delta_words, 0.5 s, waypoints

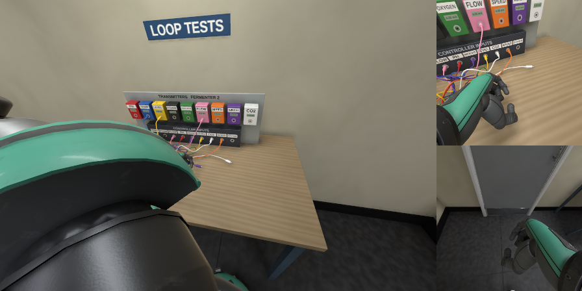R 560 389 -175, 12 89 44, 79 18 -58, 10, tips 18 29 107, 18 65 108, 7 43 74, -10 40 66, -21 39 60. L -153 496 427, 50 86 -14, -27 0 -96, 12, tips 17 -28 106, 18 -66 108, 6 -44 75, -10 -40 66, -22 -39 59. Base. Head 52 37. Camera 559, -4 64 77, 100 6 0

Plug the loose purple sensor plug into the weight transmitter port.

R right 0 open 1t501499500i500500500m500500500l500500500 L right 10 down 6 away 53 close 1t500499500i500500500m500499500r499500500l500500500 B500500500 E500500
